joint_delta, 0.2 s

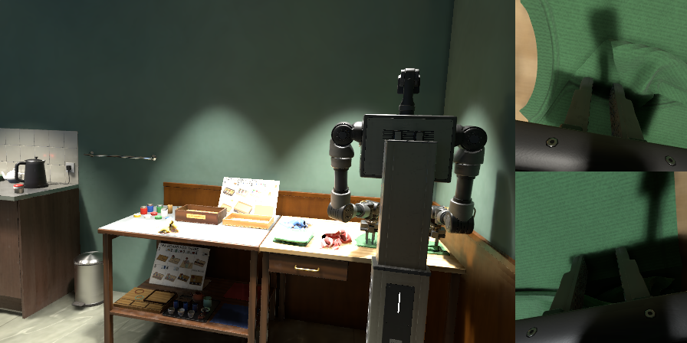R joints 3 1 -2 88 -11 -81 13, 469 -237 816, 18 1 -98, 0 -100 -1, 33. L joints 7 1 -34 86 6 -83 28, 441 87 818, 18 0 -98, 0 -100 0, 20. Torso joints 935. Base. Camera -1614 219 1423, 96 25 -12, 26 -97 3

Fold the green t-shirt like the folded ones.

R469497508533496495498500 L472506502530500497499503 B500500500
